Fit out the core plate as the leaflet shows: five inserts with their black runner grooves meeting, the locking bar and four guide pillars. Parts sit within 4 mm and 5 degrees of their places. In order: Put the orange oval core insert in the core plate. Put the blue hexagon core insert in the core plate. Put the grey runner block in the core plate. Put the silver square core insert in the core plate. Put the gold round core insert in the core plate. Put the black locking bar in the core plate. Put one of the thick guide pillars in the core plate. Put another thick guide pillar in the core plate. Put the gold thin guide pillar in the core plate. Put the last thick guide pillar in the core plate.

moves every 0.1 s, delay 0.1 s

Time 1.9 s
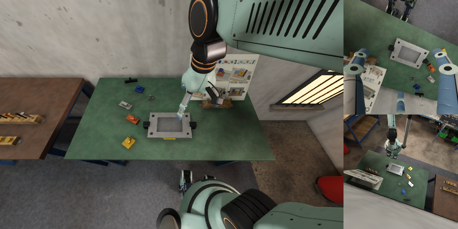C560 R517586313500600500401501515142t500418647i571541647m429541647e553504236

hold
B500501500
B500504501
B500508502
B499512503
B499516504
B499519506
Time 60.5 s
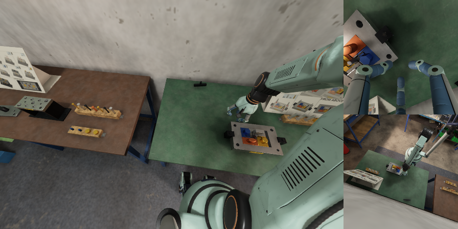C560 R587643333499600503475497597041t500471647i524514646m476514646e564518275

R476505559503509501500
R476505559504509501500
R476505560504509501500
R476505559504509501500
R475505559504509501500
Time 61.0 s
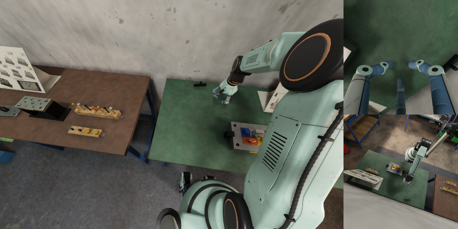C560 R574645366499600507492493599041t500471647i524514646m475514646e561531293

R476505559504509501500
R476505559504509501500
R476506558504509501500
R478508554504508501500
R481511548503507501500
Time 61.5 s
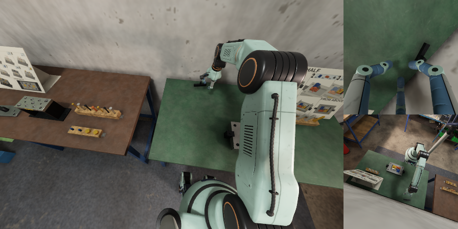C560 R559648401500599513511487599041t500471647i524514646m475514646e554558313

R487514533503505501500
R494516517
R499511507
R500506502
hold
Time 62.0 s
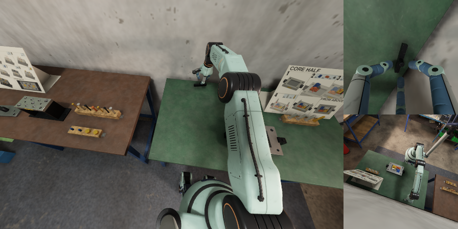C560 R554654413500599515517485597041t500471647i524514646m475514646e552574318

R500501500500501500500
hold
hold
R500503501t500506499i497498500m504498500
R500506502
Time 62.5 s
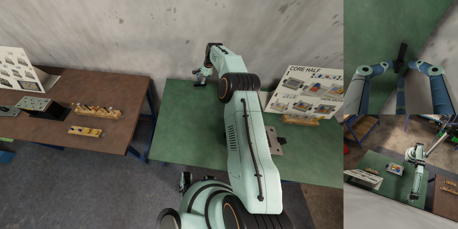C560 R554655413500599516518484597041t500471647i524514646m475514646e552574318

R499510503t500506499i497498500m504498500
R499512503t500505500i497498500m504498500
R500513502i497498500m504498500
R500511502t500504500i497498500m504497500
R500507502t500504500i496498500m504497500
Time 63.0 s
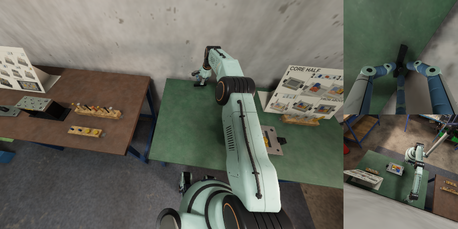C560 R554660414500599516518485597028t500480646i520512646m481511646e552579319

R500505501t500504500i496498500m504497500
Rt500504500i496498500m504498500
Rt500504500i496498500m504498500
Rt500500501i496498500m504498500
Rt500499500i496497500m504498500
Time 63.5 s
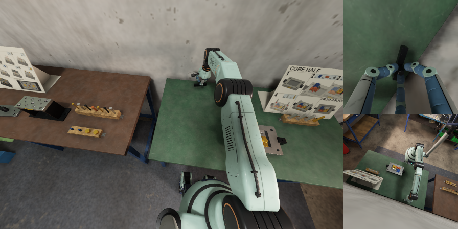C560 R554662415500599516518485597014t500486647i514508646m487507647e552582320

Ri496497500m505497500
Ri496497500m500500499
Rt500509496i491495495m510494494
Rt500517491i481489486m520489486
Rt500519490i479488484m523488484
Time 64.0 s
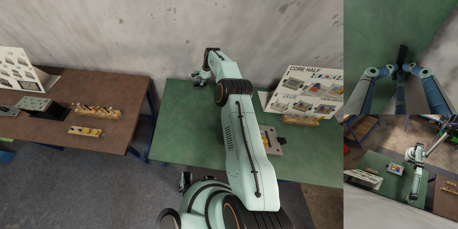C560 R554662415500599516518484597010t500486646i510506647m489506646e552582320

hold
hold
Rm521488485
hold
R500499500
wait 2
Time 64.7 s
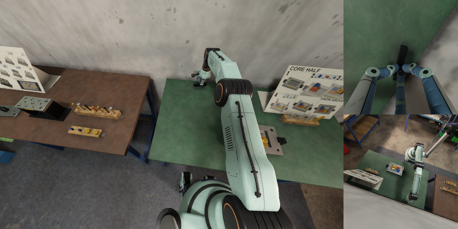C560 R554663415500599516518485597008t500487646i510506646m490506646e552582320

R500492500
R501484499
R502472496500502500500
R506464491500504500500t500518490i479487484m523488484
R516466479500510501500t500521488i476486482m526486481
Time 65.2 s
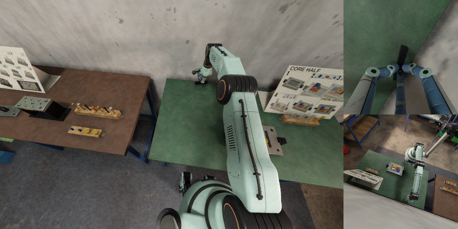C560 R555652413501599516520484597008t500487646i510506646m490506646e552572318

R526476464499516502500t500523486i474484479m528485478
R533486454498520502500t500524485i473483477m529484476
R535492451498522501500
R536495450498523501500
R536495450498523502500
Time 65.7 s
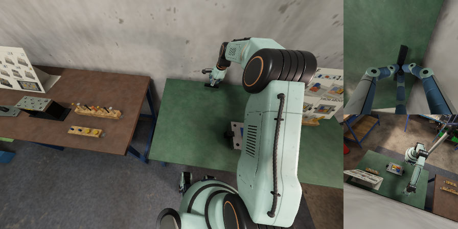C560 R570645392503599514551486585008t500488646i510506646m491506646e558548307

R536495450498522502500
R536495450499522501500
R536495451499523501500
R536496451498523501500
R536496451499522500500
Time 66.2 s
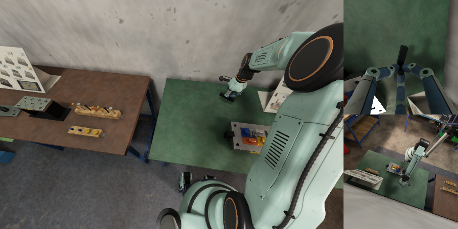C560 R590642365506599511582489556008t500488646i510506646m491506646e565531291

R536496451499522500500
R536495450499523500500
R536495450499523500500
R536495451500522500500
R536496451500523500500
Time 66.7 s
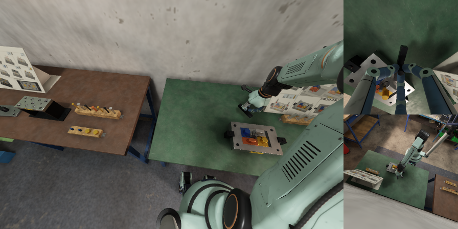C560 R612640335509599508599490513008t500488646i510506646m491506646e571519275

R536496451500523500500
R536496451500522499500
R536496452500522499500
R534499454500521499500
R529508461500518499500
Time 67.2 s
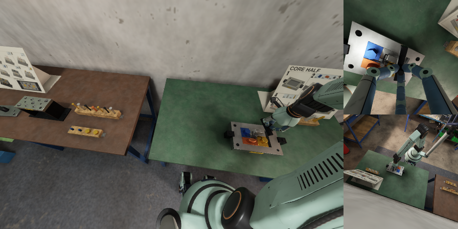C560 R631639308512599505595489471007t500488646i510506646m491506646e576515265

R522517471500513499500i472484477m528484477
R512520485500507499500
R504519496
R500512500
R500506500
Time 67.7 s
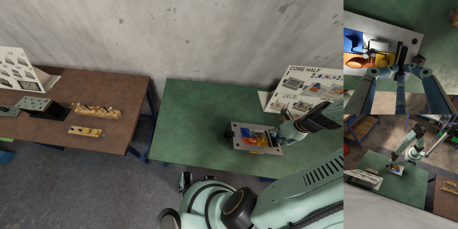C560 R636648300514599504591489460008t500488646i510506646m491506646e582518266

R500502500500500500500
hold
hold
R500500501
R500502502500501501500
R499504503501501502500
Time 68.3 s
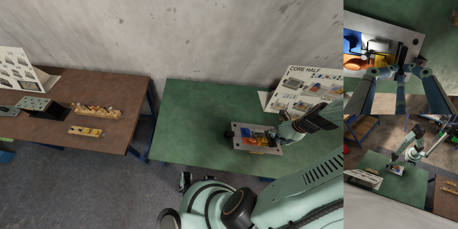C560 R637649301513599503591489459008t500488646i510506646m491506646e583519267

R499504503501501502500
R499503502501501501500
R499503502501501501500
R499504502
R500504501
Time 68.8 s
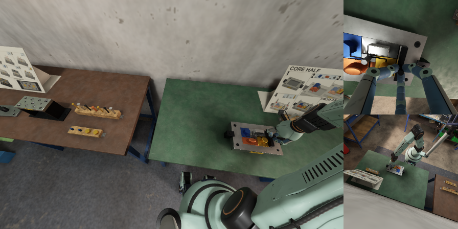C560 R636651302511599505590492457007t500488646i510506646m491506646e585520268

R500504500
R500504500
R500503499500500501500
R500502497499500501500
R499502497497500501500
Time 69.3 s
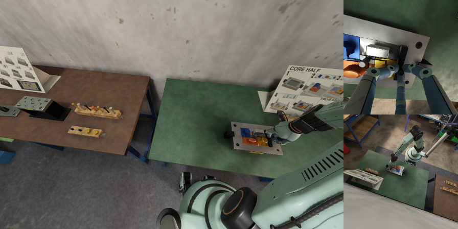C560 R636654302510599505590493457008t500488646i510506646m491506646e586522269

R499503500495500501500
R500503502494500500500
R500504501496500500500
R500505501
R500505501
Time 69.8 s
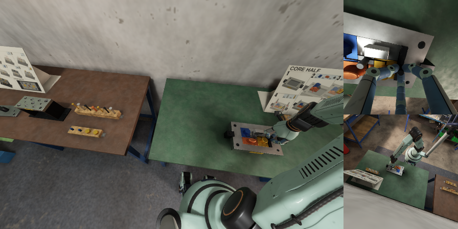C560 R636656302509600497590491458007t500488646i510506646m491506646e588524272

R500504501
R500504501
hold
R500504500
hold
Ri473484478m527484478
hold
R500503500499500500500
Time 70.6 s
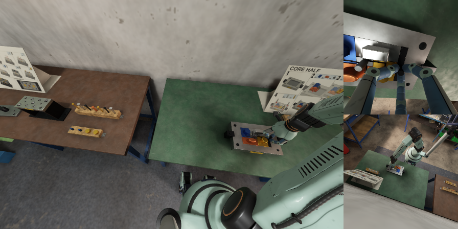C560 R636657302509600497590490458007t500488645i510506646m491506645e588525273

R500502500499500499500
R500503500
R500506500500500499500
R500507500
hold
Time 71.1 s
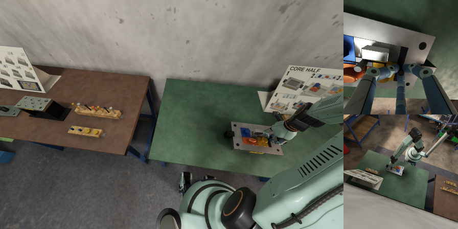C560 R636657302511599497590489458007t500488645i510506646m491506645e588525273

hold
R501506500t500515492i483490489m518489489
R500504500t500503499i497498499m503498499
R500502500t500498500i501501500m499501500
R500501500t500496500i503501500m497502500
R500497500t500492500i507504500m492504500
R500491500t500482500i516508500m484509500
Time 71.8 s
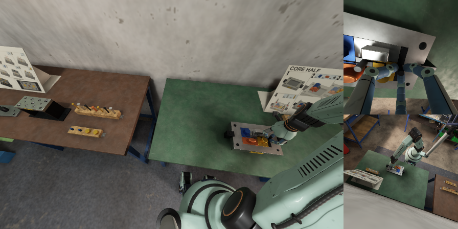C560 R636657302511599497590489458014t500484646i513508646m488508646e588525273

R500483500t500487500i513507500m487507500
R500478500t500493500i508504500
R500481500t500499501
R500488500m499500501
R500494500
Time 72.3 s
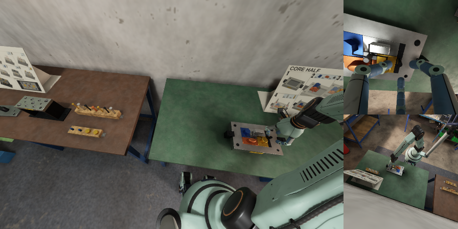C560 R636648302511599497590489458044t500470646i526515646m474515646e584521269

hold
R500500500
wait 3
R500501500
hold
R500501500
hold
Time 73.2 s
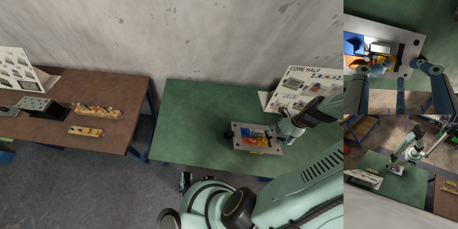C560 R636648302511599497590489458044t500470647i526515646m474515647e583520269

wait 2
B500498500
B499495500
B498491500
B498487500
B498482500
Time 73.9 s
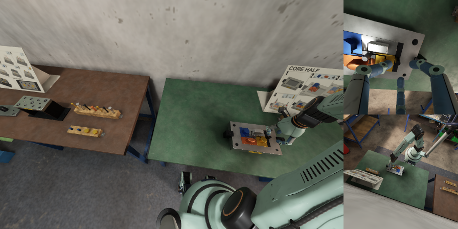C560 R636648302511599497590489458044t500470647i526515646m474515647e584520269

B497478500
B496474500
B496471500
B495468500
B495466500
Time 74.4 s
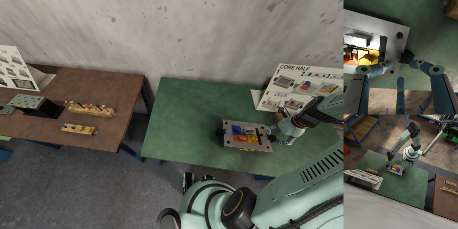C560 R636648302511599497590489458044t500470647i526515646m474515647e584520269

B495465500
B495463500
B495463500
B494463500
B494464500
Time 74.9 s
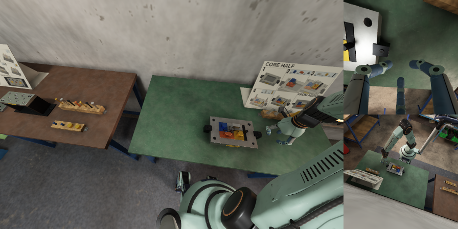C560 R636648302511599497590489458044t500470647i526515646m474515647e583520269

B495465500
B496467500
B496469501
B496472501
B496475500
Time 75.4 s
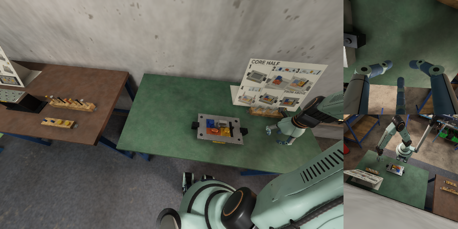C560 R636648302511599497590489458044t500470647i526515646m474515647e583520269

B497479499
B497484500
B498488500
B499492500
hold
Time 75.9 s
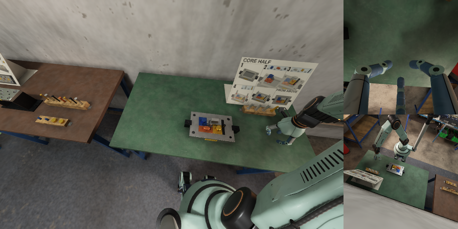C560 R636648302511599497590489458044t500470647i526515646m474515647e584520269

hold
hold
hold
hold
R500494502
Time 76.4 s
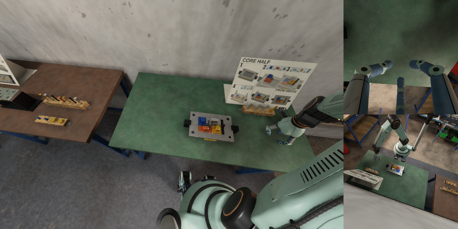C560 R636648302511599497590489458044t500470647i526515646m474515647e583520269

R499487507
R496485523500500501500
R494486541501499503500
R492491554501499504500
R491497560501499504500
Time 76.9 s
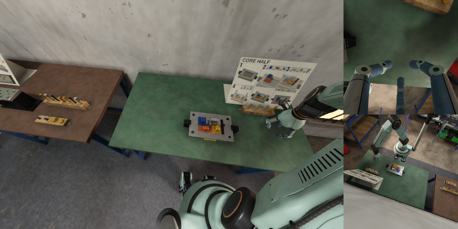C560 R634641315508600497591491459044t500470647i526515646m474515647e582522273

R490499564502499504500
R490500564502498503500
R491503559502498503500
R492506552502499503500
R495510535502500503500
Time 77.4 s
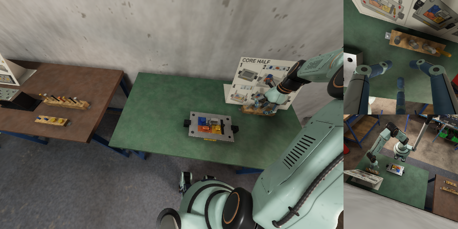C560 R629641345503600499592497461044t500470647i526515646m474515647e584533286

R498514519
R500511507
R500506501
hold
hold
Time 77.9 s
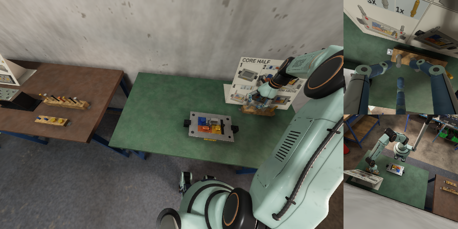C560 R628647356500600500592500460044t500470647i526515646m474515647e586540293

hold
R500503501t500505500i497498501m505497500
R501507501
R501512501t500505500i496498500m505497500
R501515500t500505500i495497500m505497500
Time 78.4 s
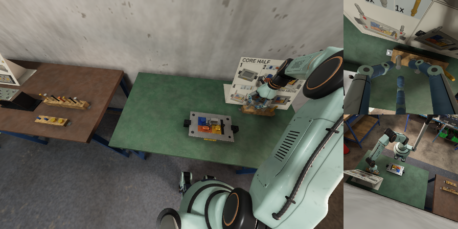C560 R628648356500600500592500461036t500475647i524514647m478513647e586541293

R500515500t500505500i495497500m505497500
R500513500t500505500i495497500m505497500
R500510500t500505500i495497500m505497500
R500506500t500501500i495497500m505497500
R500502500t500499500i495497500m505497500
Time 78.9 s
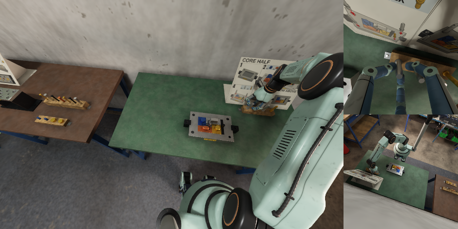C560 R628655356500600500592500461021t500481647i517510647m485509647e587545295

Ri495497500m505497500
Ri495497499m505497499
Ri495497499m506497499
Ri495497500m501499500
hold
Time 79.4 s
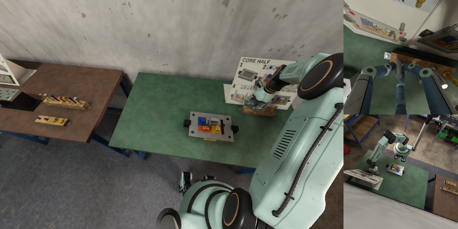C560 R628656356500600500592500461013t500479647i509506647m491505647e587545295

Rt500506497i496497497m506496496
Rt500512495i489494492m515492491
Rt500515494i487492490m517490489
Rm515490490
Rt500513494
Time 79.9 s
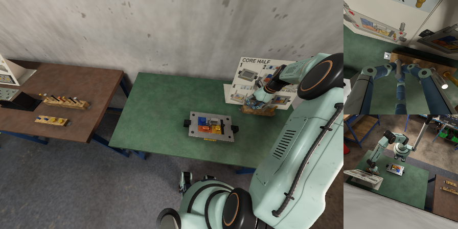C560 R628656356500600500592500461009t500481647i507505646m493505646e587545295

hold
Rt500514494i488491491
hold
Rt500514493i487490490m515489489
hold
Rt500515493m515488489
R500499500
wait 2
Ri486489490
Rt500516492m516487488
R500496500i486488489
R500489500t500517492i485488488m517487487
R499478500
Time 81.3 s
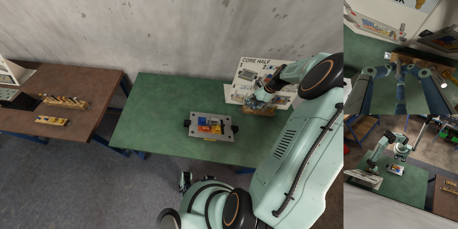C560 R628653356500600500592500461008t500481647i507505645m493505646e587544295

R496465498m517486487
R484462493t500519491i484487487m518486486
R466471484
R453483478500500500500t500518491m517486486
R445492475
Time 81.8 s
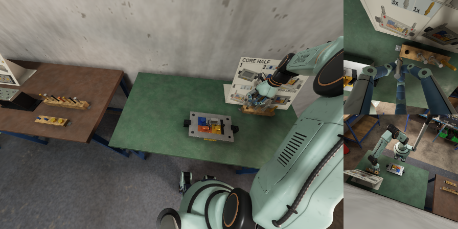C560 R615638350501600501592500461008t500480647i507504645m494504646e577529286

R442497474500500500500
R442499474
R442499473500500501500
R441499473
R441499473500500501500
